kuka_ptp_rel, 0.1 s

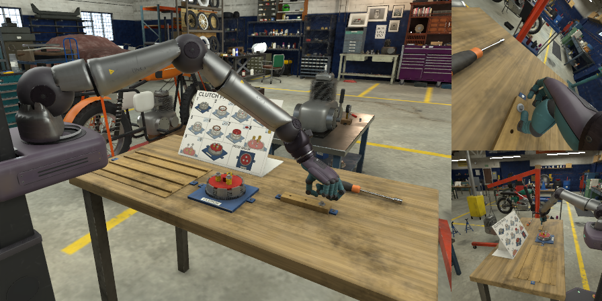R joints 30 77 -16 52 -30 31 77, 582 -486 31, 0 -2 -100, 11 -99 2, 17, tips 17 25 106, 17 70 108, 7 44 74, -10 40 66, -21 40 59. Torso joints 797. Base. Camera -244 -780 489, 73 59 -34, 63 -78 0

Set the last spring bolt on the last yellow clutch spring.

PTP_REL {A1 -0.10, A2 0.49, A3 -0.22, A4 -0.08, A5 0.01, A6 -0.32, A7 0.35}
GRIP(17.0)
